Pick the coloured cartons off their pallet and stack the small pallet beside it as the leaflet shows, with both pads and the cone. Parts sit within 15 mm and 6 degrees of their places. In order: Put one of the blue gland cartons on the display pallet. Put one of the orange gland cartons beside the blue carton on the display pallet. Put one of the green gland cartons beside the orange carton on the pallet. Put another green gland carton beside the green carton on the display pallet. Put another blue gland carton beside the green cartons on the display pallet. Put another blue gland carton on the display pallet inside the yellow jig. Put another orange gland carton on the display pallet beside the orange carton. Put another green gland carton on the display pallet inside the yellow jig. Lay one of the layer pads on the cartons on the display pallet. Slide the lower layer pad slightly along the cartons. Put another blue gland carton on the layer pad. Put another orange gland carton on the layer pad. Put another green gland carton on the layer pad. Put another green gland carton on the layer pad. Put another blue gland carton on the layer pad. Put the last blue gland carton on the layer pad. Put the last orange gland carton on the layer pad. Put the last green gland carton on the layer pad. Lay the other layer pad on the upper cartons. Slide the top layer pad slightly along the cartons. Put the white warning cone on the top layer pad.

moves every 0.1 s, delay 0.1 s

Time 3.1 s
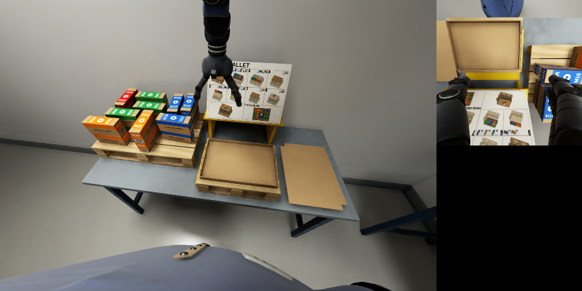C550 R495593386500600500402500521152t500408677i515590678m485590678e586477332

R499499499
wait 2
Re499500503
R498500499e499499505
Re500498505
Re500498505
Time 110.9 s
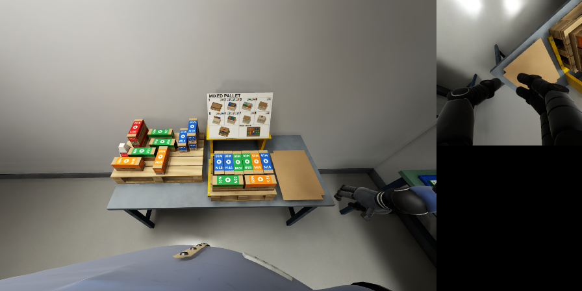C550 R642678311506593535429479567030t500473677i515525678m485525678e689556193

B501483496
B501486497
B500489498
B500492499
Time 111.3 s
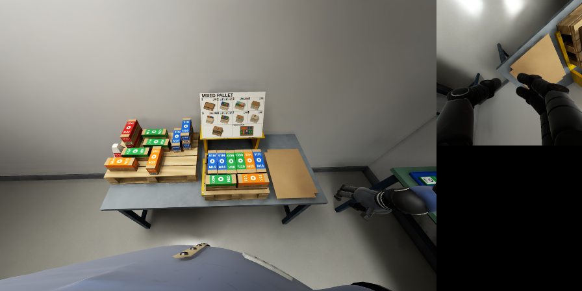C550 R642678311506593535429479567030t500473677i515525678m485525678e689556194

hold
hold
hold
R493508502503503503500
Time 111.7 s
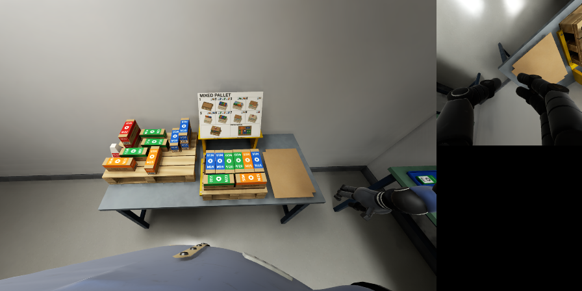C550 R642678311506593535429479567030t500473677i515525678m485525678e688556194

R488519504506507506500
R485528506509510508500
R483531508511511510500
R481532507511511511500
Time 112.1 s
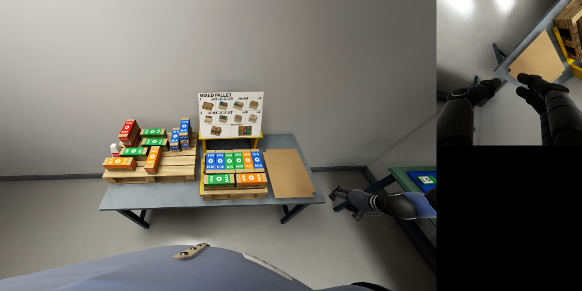C550 R639685313503591541437470571030t500473677i515525678m485525678e689557195

R481532507511511511500
R481532507512511510500
R480532507512511510500
R481532507512511510500
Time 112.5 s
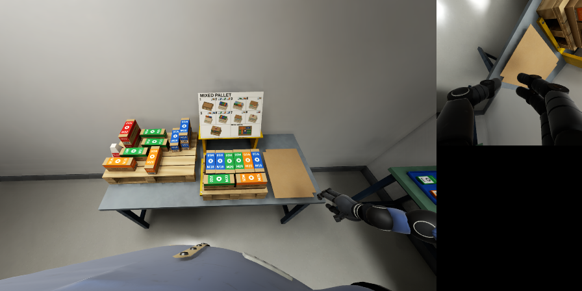C550 R630701318497583556457449574030t500473677i515525678m485525678e690562204

R481533507512511511500e501521541
R480533507512512511500e498530546
R480532509512512510500e495537547
R481534508511511510500e491544546
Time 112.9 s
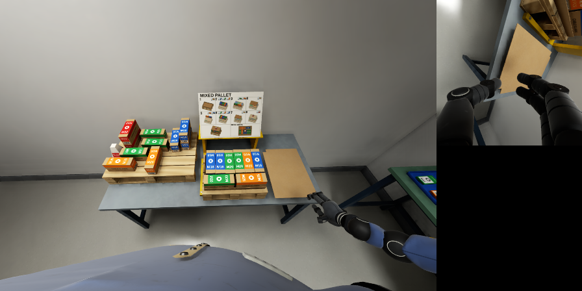C550 R623713322495574567476434571030t500473677i515525678m485525678e690569218

R482532510511511509500e488547542
R485531515509509507500e486549529
R488529519506506504500e486545517
R493525521503503502500e489533510
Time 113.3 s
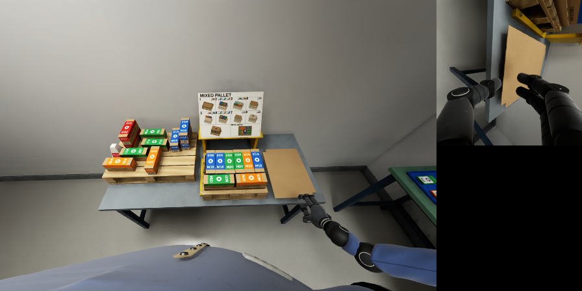C550 R616728328497563578496422563030t500473677i515525678m485525678e684592235

R496518520e492521511
R498509513
R498503504
hold
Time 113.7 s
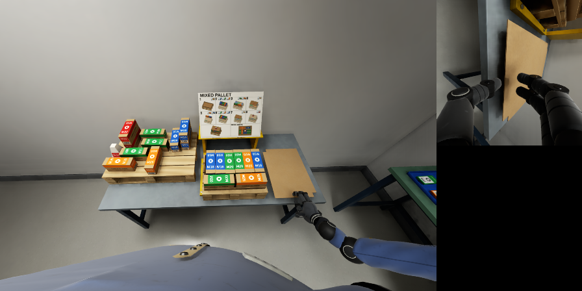C550 R615735335498562579498421562030t500473677i515525678m485525678e682598239

hold
hold
hold
R500498499
hold
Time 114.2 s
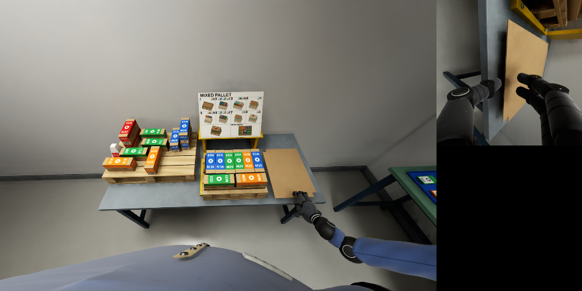C550 R615735335498562579498421562030t500473677i515525678m485525678e682598239

hold
hold
R500504505
R501509510
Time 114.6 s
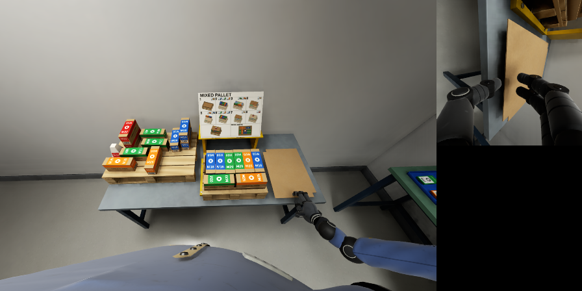C550 R616736336498562579498421562030t500473677i515525678m485525678e682598239

R501509514
R501506514
R499502515
R499500513
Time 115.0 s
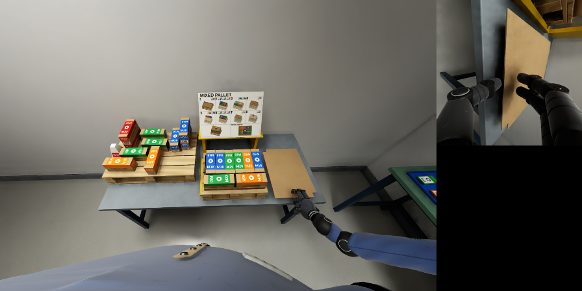C550 R616739342498562579498421562030t500473677i515525678m485525678e681600243

R499498508
hold
hold
hold
R499497499t500506500i500495500m500495500
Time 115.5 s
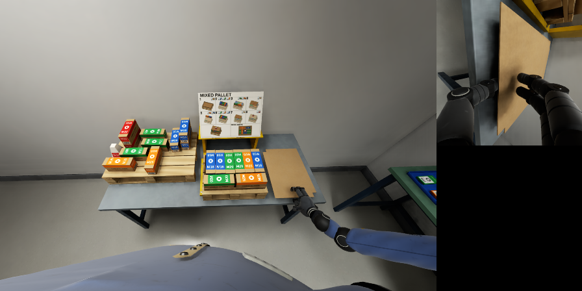C550 R616739344498562579498421562030t500473677i515525678m485525678e680601244

R499496499501500500500
R499495499502500500500t500506500i500495500m500495500
R499495498t500506500i500495500m500495500
R499494498502500500500t500506500i500495500m500495500
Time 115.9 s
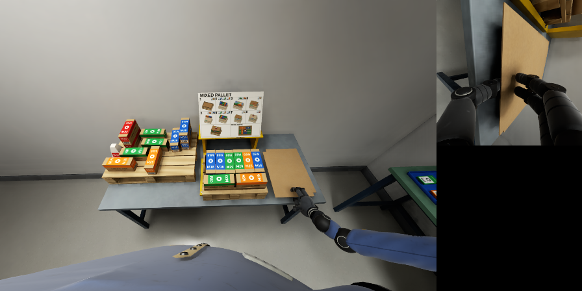C550 R616738344498560580498420560018t500479677i515520678m485520678e681600243

R499494499t500506500i500495500m500495500
R499494499502500500500t500506500i500494500m500495500
R499494499t500506500i500494500m500495500
R499495498502500500500t500501500i500494500m500495500e500499501
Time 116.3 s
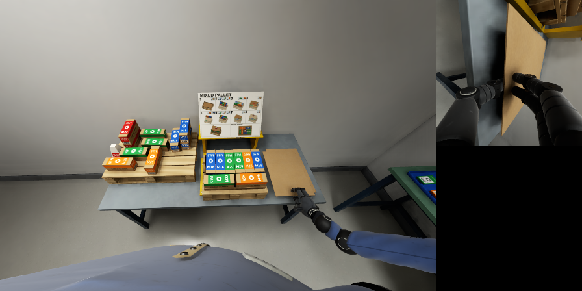C550 R616736343497559581498419559007t500485678i515515679m485515678e681600242

R499494499502500500500t500503499i500498499m500499500
R499495499504500500500t500511495i500492496m500493497
R499496498508500500500t500521490i500486493m500488494
R499495498513500500500t500525487i500481491m500482491
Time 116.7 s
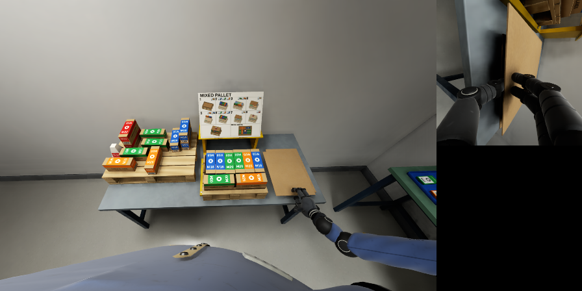C550 R616734343497553585499415553002t500488676i515513678m485513678e680602242

R499494497517500500500t500522488
R499494497519500500500t500521489i500481491
R499493498520500500500
R498487498520500501500t500519490m500483492e482536494
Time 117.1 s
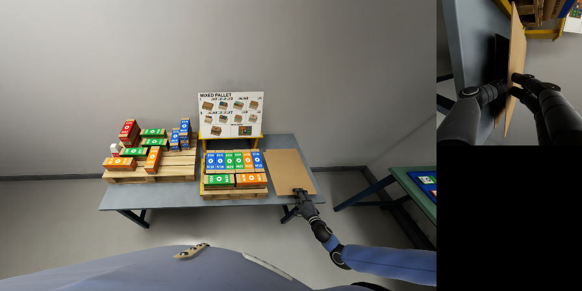C550 R616732343497534594499406534000t500491675i515512678m485512677e676611241

R498481498520501500500e484535483
R498476497520501500500e484533479
R499473495520500500500e486529479
R500462490518500501500t500516492i500480491m500482492e492517471
